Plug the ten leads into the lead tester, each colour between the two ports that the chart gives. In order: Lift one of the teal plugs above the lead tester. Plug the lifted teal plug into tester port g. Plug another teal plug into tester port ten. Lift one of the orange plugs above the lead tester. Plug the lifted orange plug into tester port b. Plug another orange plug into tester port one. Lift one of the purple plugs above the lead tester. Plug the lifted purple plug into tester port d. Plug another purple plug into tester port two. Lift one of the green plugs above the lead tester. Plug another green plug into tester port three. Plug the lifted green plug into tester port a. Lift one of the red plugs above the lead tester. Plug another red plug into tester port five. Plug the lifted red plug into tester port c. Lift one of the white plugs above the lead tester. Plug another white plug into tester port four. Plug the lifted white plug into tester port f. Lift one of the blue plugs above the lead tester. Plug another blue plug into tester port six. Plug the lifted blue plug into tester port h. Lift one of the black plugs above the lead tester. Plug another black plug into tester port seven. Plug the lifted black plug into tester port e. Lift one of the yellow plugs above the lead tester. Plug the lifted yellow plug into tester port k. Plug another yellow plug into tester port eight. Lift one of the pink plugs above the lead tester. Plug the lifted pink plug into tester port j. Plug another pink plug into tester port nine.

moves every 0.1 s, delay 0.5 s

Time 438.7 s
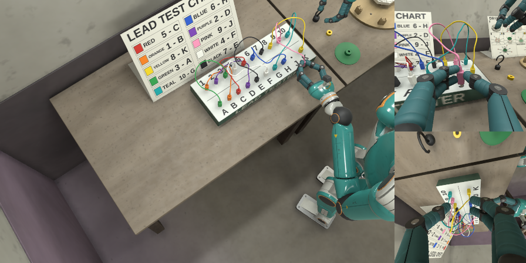C572 R610787457460590480547501412035t500473646i512526647m488525647e708735468 L594809418458512590591506541007t500513645i512490646m488489647e625824294

R519536481497509506500 L496504513501491503500
R517536481497508506500 L493505515501492502500
R516530484498507505500 L491506516501494502500
R514524487498506503500 L490506515500496502500e495497517
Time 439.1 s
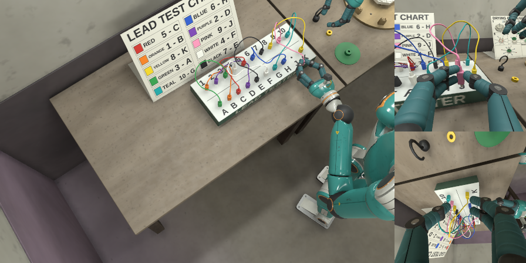C572 R613790455457588482542502409035t500473646i512526647m488525647e716735467 L593810419454511588589507545007t500513645i512490646m488489647e621824297

R509515491499504502500 L492506512500498501500e489497513
R504509495499502501500 L493506509500499500500
R502504498500501501500 L495505506
L497503503
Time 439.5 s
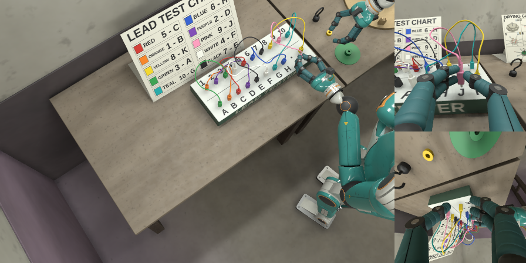C572 R623805448446583485529501404035t500473646i512526647m488525647e727736464 L592810425442507581581511557007t500513645i512490646m488489647e632823306

L499501501
hold
hold
L500501500
